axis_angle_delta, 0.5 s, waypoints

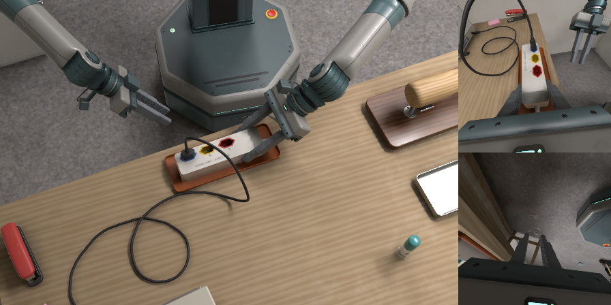R 579 -284 746, 21 64 -74, -97 2 -25, 30. L 747 -111 832, 13 -75 -65, -99 -17 0, 58. Camera 1322 -265 2015, -43 9 -90, 20 98 0

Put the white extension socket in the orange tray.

right position: 2.9 14.2 -16.5; rotation: 0.50 0.67 -0.54 28.1
left position: 0.0 0.0 0.0; rotation: -0.80 -0.57 -0.20 0.4; gripper: 4.8
